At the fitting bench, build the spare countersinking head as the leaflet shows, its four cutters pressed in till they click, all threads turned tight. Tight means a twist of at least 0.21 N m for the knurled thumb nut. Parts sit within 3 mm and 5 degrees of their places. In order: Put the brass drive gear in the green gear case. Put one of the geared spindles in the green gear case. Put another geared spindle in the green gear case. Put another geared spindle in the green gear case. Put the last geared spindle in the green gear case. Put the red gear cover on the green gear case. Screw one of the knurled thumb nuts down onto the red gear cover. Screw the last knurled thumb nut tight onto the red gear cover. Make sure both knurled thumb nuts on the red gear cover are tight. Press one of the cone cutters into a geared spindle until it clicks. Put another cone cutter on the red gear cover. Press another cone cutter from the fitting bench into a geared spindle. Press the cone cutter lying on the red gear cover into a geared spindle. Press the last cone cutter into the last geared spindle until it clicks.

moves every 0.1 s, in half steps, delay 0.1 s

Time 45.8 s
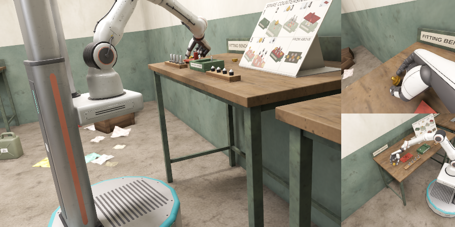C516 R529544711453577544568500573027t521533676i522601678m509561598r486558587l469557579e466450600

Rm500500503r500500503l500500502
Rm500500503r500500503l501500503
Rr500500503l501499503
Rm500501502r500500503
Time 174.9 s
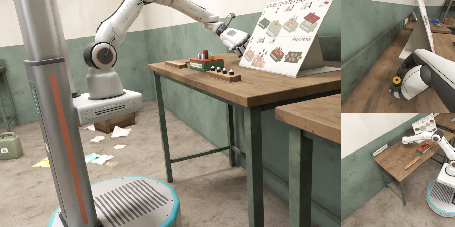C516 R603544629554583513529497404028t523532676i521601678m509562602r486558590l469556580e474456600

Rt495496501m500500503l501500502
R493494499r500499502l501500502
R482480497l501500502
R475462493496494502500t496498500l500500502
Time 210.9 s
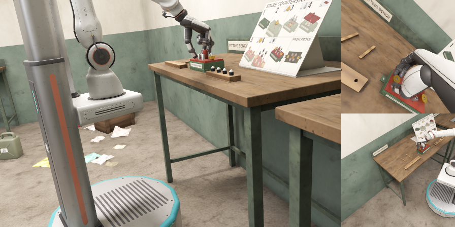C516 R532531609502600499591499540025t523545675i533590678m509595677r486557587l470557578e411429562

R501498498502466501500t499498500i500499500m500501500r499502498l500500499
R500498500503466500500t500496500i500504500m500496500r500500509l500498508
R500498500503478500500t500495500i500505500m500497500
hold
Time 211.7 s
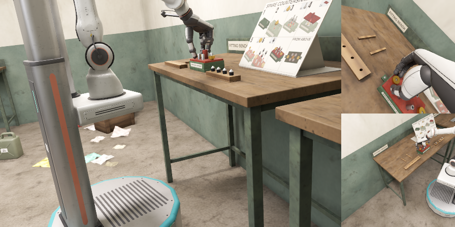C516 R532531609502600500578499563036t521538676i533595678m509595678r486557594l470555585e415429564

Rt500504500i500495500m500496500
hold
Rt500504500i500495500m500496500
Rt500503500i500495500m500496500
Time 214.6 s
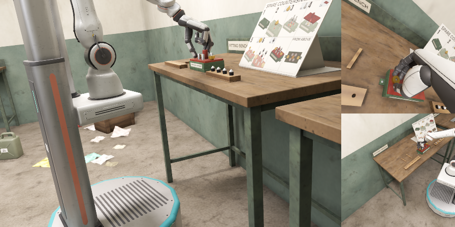C516 R532531609501600500600499497016t515547675i535586678m509583676r485561580l469559572e413429561

Rt516534487i495479492m499488495
R500498503500504500500m499491496
hold
Rt517534486i494478491m499492497
hold
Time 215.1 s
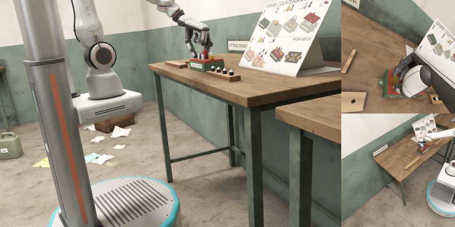C516 R532531609501600499600498491015t516548675i534587678m508581675r485561580l469559572e413429561

Rt517532488m500493497
Rt508516496i498489497m500497499
Rt500499500i501499500m501500500
Rt500499500i501500500m500501500
Rt500499500i500501500m500502500
Rt501499500i500502500m500502500
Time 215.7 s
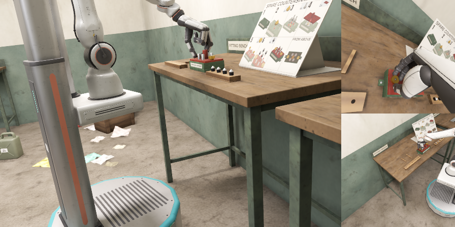C516 R532531609501600499600499491019t515545675i535588679m508582675r485561580l469559572e414429561

Rt501498500i500503500m500504500
Rt504492500i499508499m500510501r500497504l500499502
Rt506492501i499506500m501513502r500497509l501497508
Ri499503500m501510502r500497509l501498505
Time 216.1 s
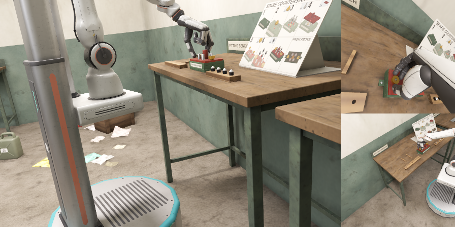C516 R532531609501600499600499491034t518538676i534595678m508592677r486558584l469558575e414429561

Rt503499501m501503501r500499504l501498508
Rt501501500r500500503l501499506
Rr500500503
R498500499500490500500
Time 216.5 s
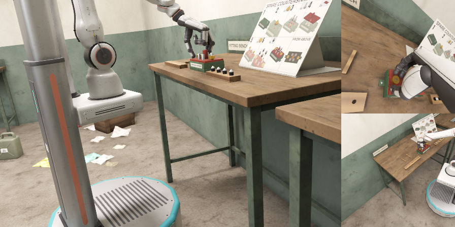C516 R532531609501600499600499491037t521537676i534595679m509595678r486557590l470556584e414429561

R498500499500476500500r500500503
R498500499500466500500
R498500499502464501500r500500502
R500500497502464501500i500500499
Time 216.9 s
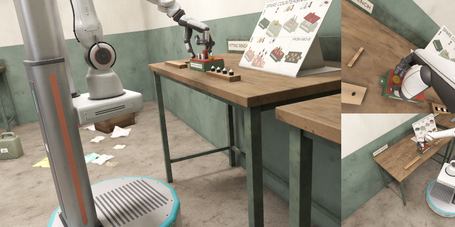C516 R532531610501600499599499513036t521537676i534595679m509595678r486557593l470556584e412429561

R500500497501466498500
R500500500501466498500
R500498500502466501500
R500498500502466501500
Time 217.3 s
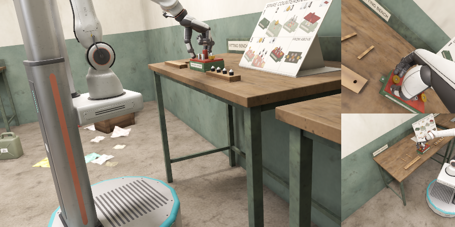C516 R532531609501600499592499538036t521538676i534595678m509595678r486557593l470556584e411429562

R500498500503466500500
R498498499503466500500
R500498500503468500500
R500500500502480501500
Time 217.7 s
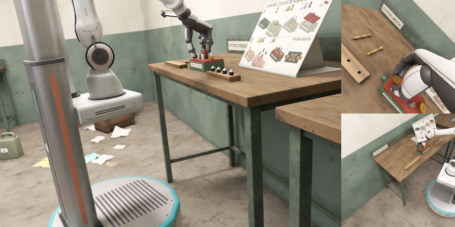C516 R532531609502600500580499560036t521538676i534595678m509595678r486557593l470556584e414429564

R500500500502492501500
hold
hold
Rt500501500m500498500
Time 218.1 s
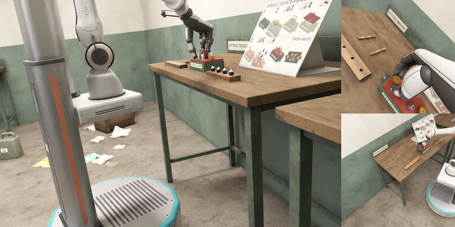C516 R532531609501600501578499563036t521538676i534595678m509595678r486557593l470556584e415429564

Rt500504500i500497500m500496500
Rm500496500
Ri500497500m500496500
Rt500503500i500497500m500496500
Ri500497500m500495500
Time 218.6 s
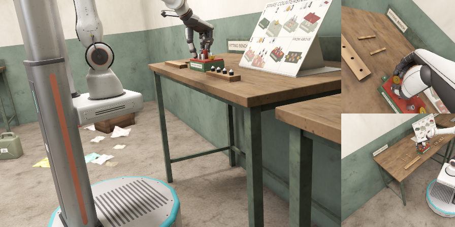C516 R532531609501600501578499563028t521541676i534592678m509590678r486557593l470556584e415429564

Rt500503500i500497500m500495500
Rt500498500i500497500m500501500
Ri500497500
Ri500496500
Rt500506499i499499500m499496499
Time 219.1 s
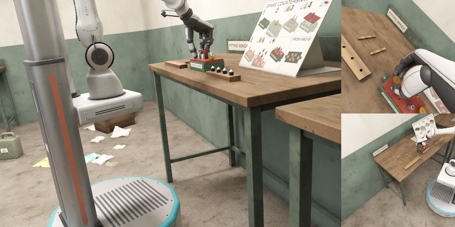C516 R532531609501600501578499563026t521541676i534588678m509590678r486557593l470556584e415429564

Rt502520495i498493497m499489496r500501497l500500498
Rt503533489i497486495m499483493r500500496l501500496
Rt503528490i498487495m500486494r500500496l501501496
Rt502524492i498488496m500488495r500500496l501501496
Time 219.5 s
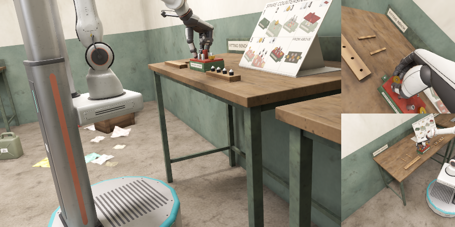C516 R532531609501600501578499563020t522545676i533587677m509587677r486557590l470556581e415429564

Rr500500496l501501496
Rt502527491i498487496m499486495r500501496
Rt502531489i498485495m499485494r500501496l500501497
Rt502533488i497484495m499484493r500501496l500501497
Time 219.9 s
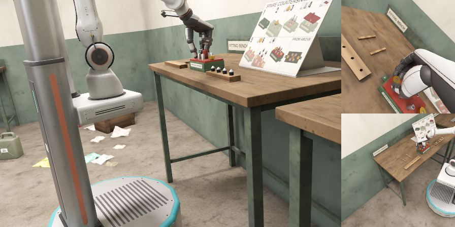C516 R532531609501600501578499563019t522545676i534586677m509586678r486558585l470557577e415429564

Rt502534487i497484494m499483492r500501496l500501497
Rl500501497
R501498498500506500500r499502498
R500500497500520500500
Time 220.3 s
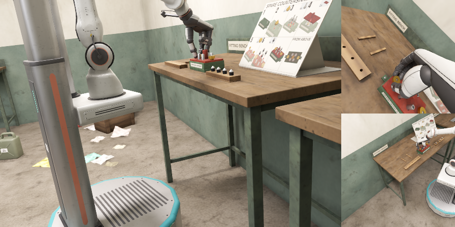C516 R532531609501600501579499561019t522546676i534586677m508586677r486559581l469559573e415429564

R500500497498530499500
R500500497497534500500r500502499l500501499
R500500497497534500500
R500500497498534499500
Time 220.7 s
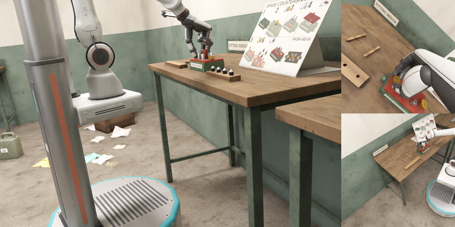C516 R532531610501600500591499541018t518546675i534586677m508586677r486561580l469560572e412429562

R500500497498536499500
R501500496499536502500t509533487
R501500496499536502500
R501500496498536499500t511531489i497485495m500484493
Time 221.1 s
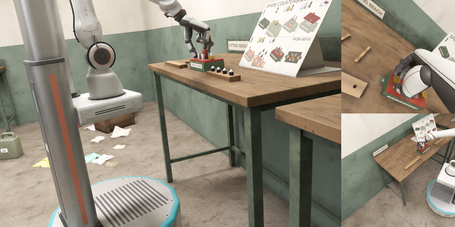C516 R532531610501600500599499516017t515547675i535586677m508585677r486561580l469560572e411429561

R501498496498538499500t511524492i497488496m500489495r499501499
R501498496497538500500t513528490i496485495m500486494
R500498500499526502500t513532488i496482494m500487494r500500499
Rt512533487i496481493
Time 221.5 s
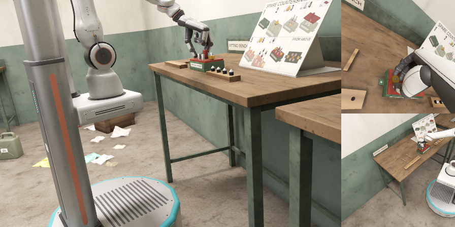C516 R532531609501600499600499492015t516547675i535587678m508581675r485562579l468560572e413429561

Rt513533487m500491496
Ri495480493
Rt514532488
R500498503500502500500
hold
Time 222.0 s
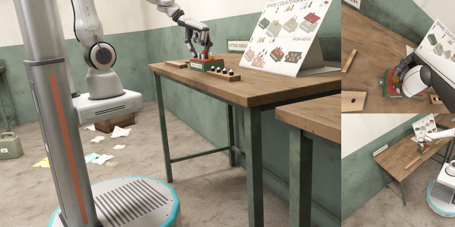C516 R532531609501600499600499491015t516548675i534588678m509581675r486561579l469560572e413429561

Rt515533487i496479492
Rt514529490i496481493m500492496
Rt507514496i498491497m500496498
Rt500499500i500501500m500501500
hold
Rt500499500i500502500m500501500
Rt501499500i500502500m500502500
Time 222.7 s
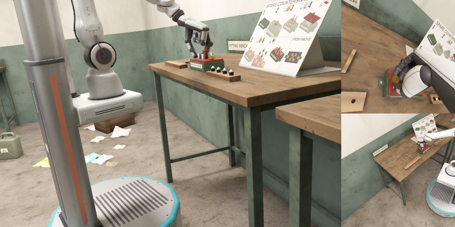C516 R532531609501600499600499491019t515545675i534590678m508583676r486561579l469560572e414429561

Rt501497500i500504500m500504500
Rt504490501i500509500m500514501r500498506l501498505
Rt506485501i500510500m500520501r500498505l502495506
Rt505489501i500507500m500515502r500497510l501498505
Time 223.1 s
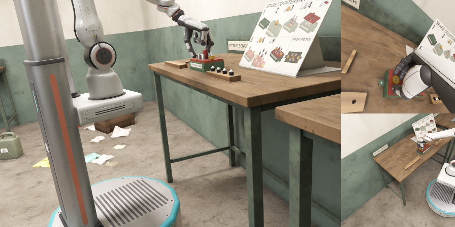C516 R532531609501600499600499491040t519536676i534598678m509596677r486559583l469557576e414429561

Rt502496500m500505501r500499506l501497505
Rt501500500r500500505l501498504
Rr500500503l501498504
Rr500500503
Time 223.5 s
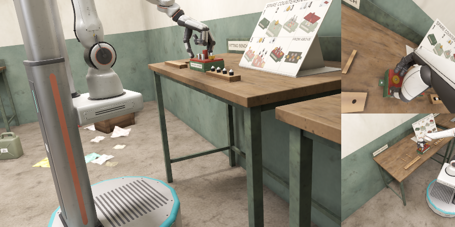C516 R532531609501600499600499491048t521531676i534601678m509602678r486558590l470554581e414429561

Rl500501502
Rr500499502
Rl500501502
R500484500
R500464500
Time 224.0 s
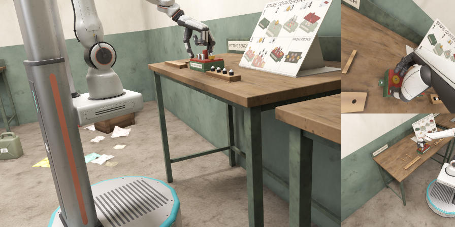C516 R532530609501600499600499491048t521531676i534601678m508601678r486557593l470555584e413429561

R502442491500494500500
R506428479500486500500
R508444466500478500500
R511478456502470501500
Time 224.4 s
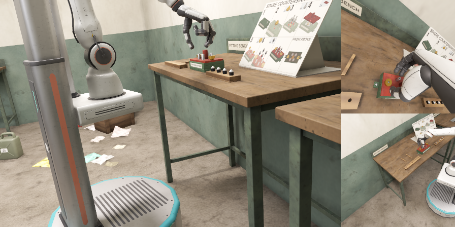C516 R533517605502600499600498500048t521531676i534601678m508601678r486557594l470555584e407430559

R515500451502468501500
R516502449500468500500
R514502450500470500500
R514502453501470498500
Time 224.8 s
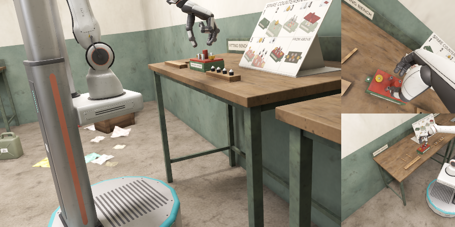C516 R537518595501600499597499524048t521531676i534601678m508601678r486557594l470555584e406430562

R513502454501470498500
R514502453500468500500
R515502451500468500500
R516506449501468498500
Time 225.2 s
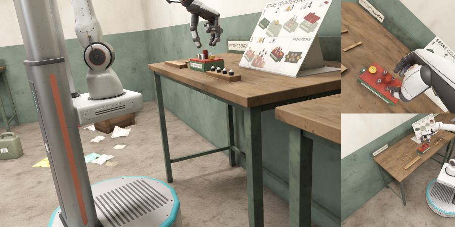C516 R540518585501600500589499546048t521531676i534601678m508601678r486557594l470555584e412429565

R515514448501466498500
R514522455500470500500
R508532473498484499500
R502534491498494499500
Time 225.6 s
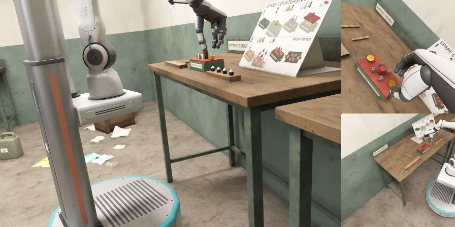C516 R543523576502600501578498562048t521531676i534601678m508601678r486557594l470555584e421429565

R498520499
hold
hold
R497510500i499498500m500499500
